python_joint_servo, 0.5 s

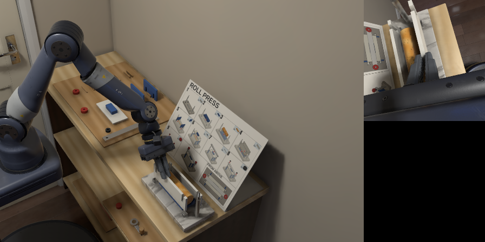R joints 37 40 94 -52 37 97, 403 -388 120, -2 -58 -82, -100 5 -1, 7. Torso joints 563. Base. Camera -165 -1126 1122, 50 59 -63, 78 -62 4
arm.servo_j([0.642, 0.696, 1.635, -0.914, 0.640, 1.685])
arm.gripper.move(0.007)
torso.move(0.563)
base.move(0.000, 0.000, 0.000)

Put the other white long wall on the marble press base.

arm.servo_j([0.640, 0.699, 1.633, -0.915, 0.642, 1.686])
arm.gripper.move(0.000)
